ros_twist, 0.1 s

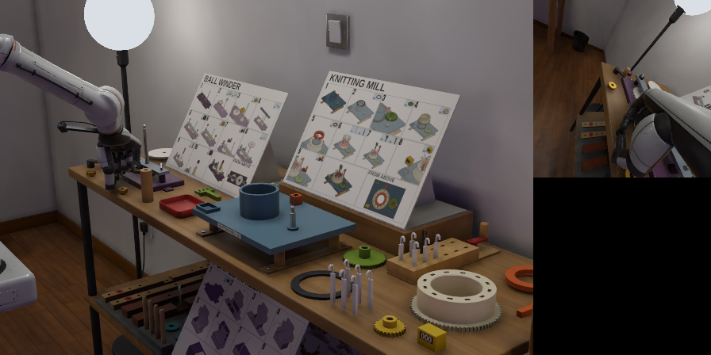R 495 136 -1, 0 0 -100, 57 82 0, 4, tips 24 48 154, 26 84 157, 9 62 91, -14 59 82, -31 59 74. Base. Camera -294 -1748 638, 54 79 -30, 82 -57 -2

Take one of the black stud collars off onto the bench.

twist: {linear: {x: -0.002, y: 0.001, z: -0.005}, angular: {x: 0.00, y: 0.00, z: 0.00}}
gripper: {position: 0.000}
thumb: {thumb_x: 0.000, thumb_y: -0.013, thumb_z: 0.016}
index: {index_x: -0.005, index_y: 0.014, index_z: 0.003}
middle: {middle_x: 0.000, middle_y: 0.000, middle_z: 0.000}
ring: {ring_x: 0.000, ring_y: 0.000, ring_z: 0.000}
little: {little_x: 0.000, little_y: 0.000, little_z: 0.000}
cmd_vel: {linear: {x: 0.000, y: 0.000}, angular: {z: 0.00}}
